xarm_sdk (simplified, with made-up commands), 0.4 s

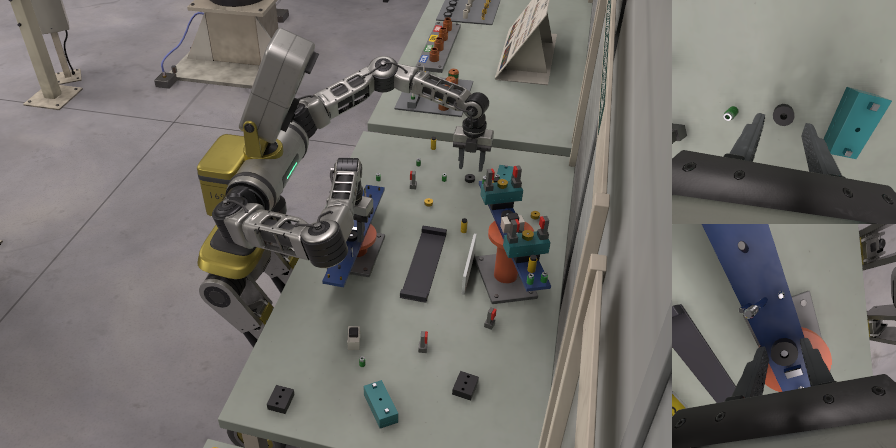R 283 -44 951, 0 0 -100, -99 11 0, 41. L 528 397 908, 0 0 -100, 100 0 0, 48. Base. Camera 743 -1414 2206, -26 72 -64, 95 30 -5
right.set_servo_cartesian([283.3, -43.8, 951.0, -180.0, 0.0, -96.3])
right.set_gripper_position(316)
left.set_servo_cartesian([528.0, 396.6, 907.7, -180.0, 0.0, 90.0])
left.set_gripper_position(369)
base.move(0.0, 0.0, 0.0)

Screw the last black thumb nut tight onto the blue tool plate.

right.set_servo_cartesian([283.6, -43.7, 950.8, -180.0, 0.0, -107.9])
right.set_gripper_position(7)
left.set_servo_cartesian([528.0, 396.7, 907.6, -180.0, 0.0, 90.0])
